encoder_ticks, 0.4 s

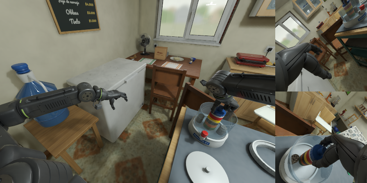R joints 117 11 -128 74 89 -79 109, 632 -126 190, 0 -1 -100, 62 -78 0, 50, tips 13 7 104, 21 70 105, 5 69 106, -8 35 48, -18 35 43. L joints 107 99 -112 124 83 -33 2, 458 350 159, 28 -12 -95, -87 39 -30, 72, tips 12 3 104, 20 -81 105, 5 -82 105, -9 -34 55, -18 -33 50. Torso joints 690. Base. Head 30 35. Camera 130 45 556, 71 40 -58, 50 -87 0
3374,2176,594,2889,3055,1144,3289,50,13,7,104,21,70,105,5,69,106,-8,35,48,-18,35,43,3268,3179,778,3458,2996,1674,2071,72,12,3,104,20,-81,105,5,-82,105,-9,-34,55,-18,-33,50,690,0,0,2048,2387,2451

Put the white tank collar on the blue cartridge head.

3390,2328,626,3042,2951,1387,2948,61,12,2,104,20,76,106,5,77,105,-8,34,51,-18,34,45,3267,3178,777,3457,2995,1675,2072,72,12,3,104,20,-81,105,5,-82,105,-9,-34,55,-18,-33,50,690,0,0,2048,2386,2451
